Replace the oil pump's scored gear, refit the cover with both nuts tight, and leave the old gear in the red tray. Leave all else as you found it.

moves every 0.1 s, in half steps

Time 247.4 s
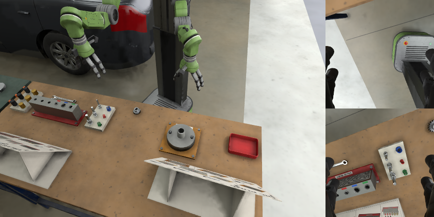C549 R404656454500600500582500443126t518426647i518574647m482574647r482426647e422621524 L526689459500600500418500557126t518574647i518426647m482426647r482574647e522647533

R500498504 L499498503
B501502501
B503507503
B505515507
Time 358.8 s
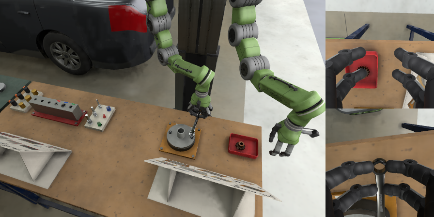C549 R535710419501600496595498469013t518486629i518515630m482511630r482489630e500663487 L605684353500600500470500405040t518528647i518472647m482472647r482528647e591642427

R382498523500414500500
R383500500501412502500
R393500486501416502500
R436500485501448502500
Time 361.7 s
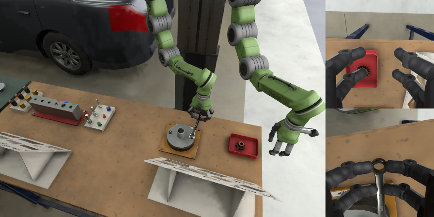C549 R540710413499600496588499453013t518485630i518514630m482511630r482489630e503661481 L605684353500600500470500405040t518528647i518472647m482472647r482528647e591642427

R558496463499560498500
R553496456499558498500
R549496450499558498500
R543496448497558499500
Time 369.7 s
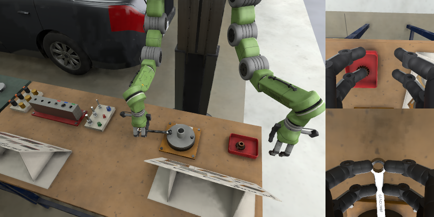C549 R466710397503600501521498598013t519484631i518513630m482510630r482488630e480652470 L605684353500600500470500405040t518528647i518472647m482472647r482528647e591642427

R520500574500564500500
R527500571502564499500
R534500568502564499500
R542500561502562499500
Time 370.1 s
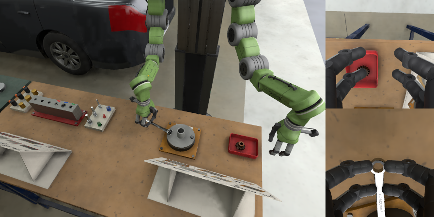C549 R472710411502600499562499578013t519484631i518513630m482510630r482488630e483658485 L605684353500600500470500405040t518528647i518472647m482472647r482528647e591642427

R547500556501562497500
R555500551501562497500
R560500547501564497500
R565498538501564497500
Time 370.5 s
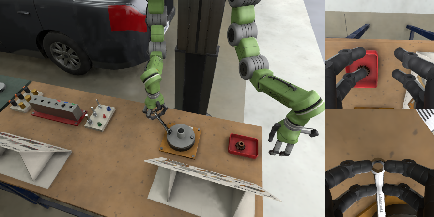C549 R484710421503600498590498543013t519484631i518513630m482510630r482488630e486661497 L605684353500600500470500405040t518528647i518472647m482472647r482528647e591642427

R569500530502564499500
R572498522500562500500
R573498515499562498500
R574498506501564497500
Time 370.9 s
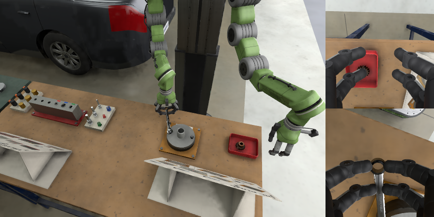C549 R498710424501600498600499500013t519483631i518513630m482510630r482488630e488663501 L604684353500600500470500405040t518528647i518472647m482472647r482528647e591642427

R575498497501564497500
R575498489499564498500
R574498480499564498500
R572498470499564498500
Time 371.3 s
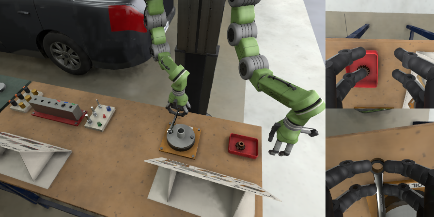C549 R513710422500600498590499456013t519483631i518512630m482510630r482488630e490664496 L604684354500600500470500405040t518528647i518472647m482472647r482528647e591642427

R566498466499562498500
R554496467498550496500
R538496471498536496500
R521496483499520498500
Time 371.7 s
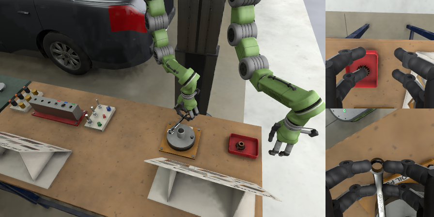C549 R522710416499600498572499430013t519483631i518512630m482510630r482488630e495663489 L604684353500600500470500405040t518528647i518472647m482472647r482528647e591642427

hold
hold
Rt499517490i501477481m501479484r501523484
R507496495497504499500i501477481m501479484r501523484
R511496491497510499500i501477480m501479484r501523484
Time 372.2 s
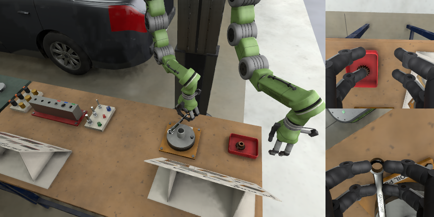C549 R522710416500600497571498429013t518483631i518512630m482510630r482488630e495663488 L604684354500600500470500405040t518528647i518472647m482472647r482528647e591642427

R517496484500514500500i501477481m501479484r501523484
R515496485500512500500i501478481m501479484r501523484
Ri501478481m501479484r501523484
hold
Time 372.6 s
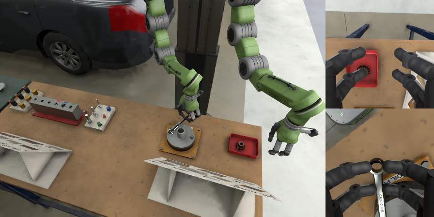C549 R523710415499600497566499425013t517482631i518512630m482510630r482488630e496663486 L604684354500600500470500405040t518528647i518472647m482472647r482528647e591642427

hold
R513496488499508498500
R517496482499516498500
R515494485
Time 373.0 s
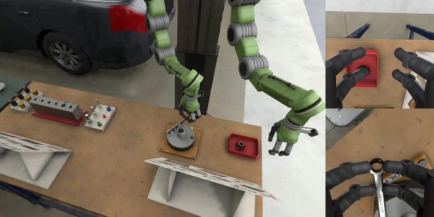C549 R525710413499600497562498421013t517482631i518512630m482510630r482488630e497662485 L604684354500600500470500405040t518528647i518472647m482472647r482528647e591642427

R509496490
hold
hold
R512496487500510500500
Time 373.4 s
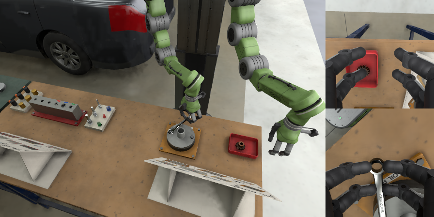C549 R525710413499600497560498420013t517482631i518512630m482510630r482488630e497662484 L604684354500600500470500405040t518528647i518472647m482472647r482528647e591642427

R516496481500516500500
R515494483
hold
R505496491497502499500
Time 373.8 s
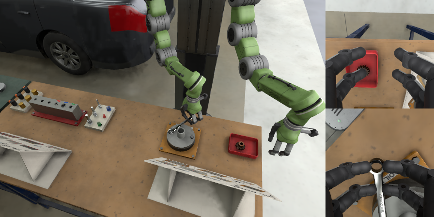C549 R526710411499600498555499416013t517482632i518511630m482510630r482488630e498662482 L604684354500600500470500405040t518528647i518472647m482472647r482528647e591642427

hold
R506494493
R507494491500502500500
R511496485500510500500
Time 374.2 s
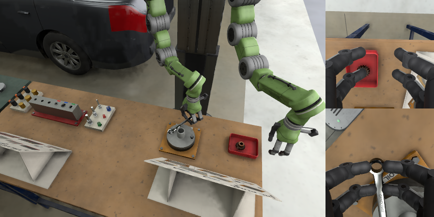C549 R526710411499600498555499416013t517482632i518511630m482510630r482488630e498662482 L604684354500600500470500405040t518528647i518472647m482472647r482528647e591642427

R515496479499516498500
R514494481
R508494488
R505496491498502501500
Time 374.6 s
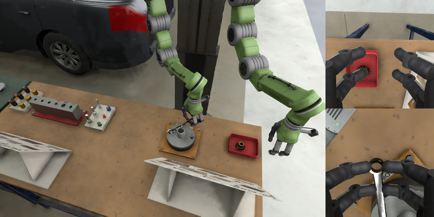C549 R528710409499600498549499413013t517482632i518511630m482510630r482488630e499661480 L604684354500600500470500405040t518528647i518472647m482472647r482528647e591642427

hold
Rt501518488i501479482m501479484r501523484
R505494491499502498500
R508494484499510498500
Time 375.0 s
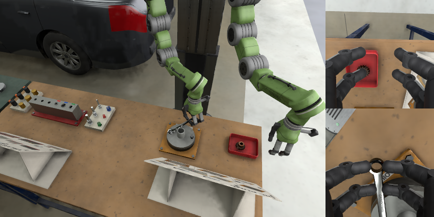C549 R528710409499600498548498412013t518482632i518511629m482510630r482488630e499661480 L604684354500600500470500405040t518528647i518472647m482472647r482528647e591642427

R512494478500516500500
R511496480
hold
hold
hold
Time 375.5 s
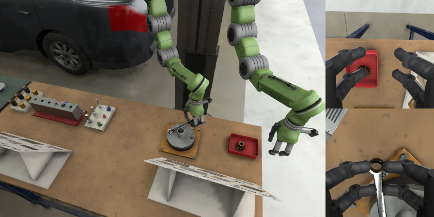C549 R529710407498600498543499410013t518482632i518511629m482510630r482487630e500660478 L604684354500600500470500405040t518528647i518472647m482472647r482528647e591642427

R508494484499510498500
R512494476499516498500
R511496478500512500500
R507496486498506501500
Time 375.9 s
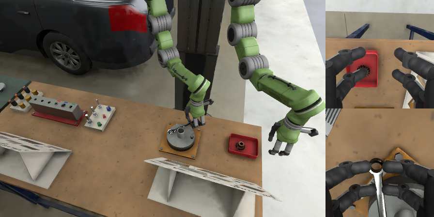C549 R530710405498600498537499407013t518482632i518511629m482510630r482487630e501660476 L604684354500600500470500405040t518528647i518472647m482472647r482528647e591642427

R504494490i501479483m501480485r501523485
R503494492499502498500
R504494490
R508494482500510500500
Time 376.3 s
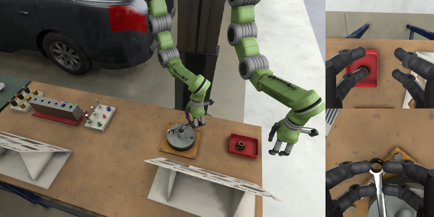C549 R530710405498600498536498407013t518482632i518511629m482510630r482487630e501660476 L604684354500600500470500405040t518528647i518472647m482472647r482528647e591642427

R509494475500516500500
hold
R507494484497506499500
hold
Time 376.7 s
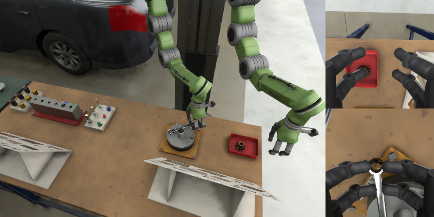C549 R531710403498600498530499405013t518482632i518511629m482510630r482487630e502659474 L605684354500600500470500405040t518528647i518472647m482472647r482528647e591642427

hold
R497494503500488500500
R492494516500476500500t500519487i501480484m501480485r501523485
R492496516500478500500
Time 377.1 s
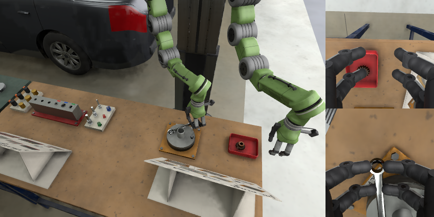C549 R530710405498600497537498407013t518483631i518512629m482510630r482488630e501660476 L605684353500600500470500405040t518528647i518472647m482472647r482528647e591642427

R493498516500486500500t500517488i501478483m501480485r501523485
R499498513
R506498515
R512498514
